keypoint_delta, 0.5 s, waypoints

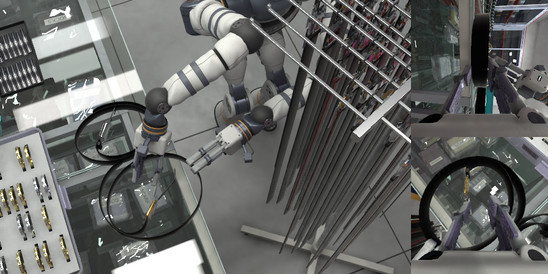R -179 1485 556, -20 82 -54, -94 0 35, 38. L -47 1541 607, -80 10 -59, -8 -99 -6, 32. Camera 1559, -1 91 41, 100 1 0

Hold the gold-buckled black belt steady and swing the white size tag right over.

R515484494500500501500500501 L500500500501508501500491500
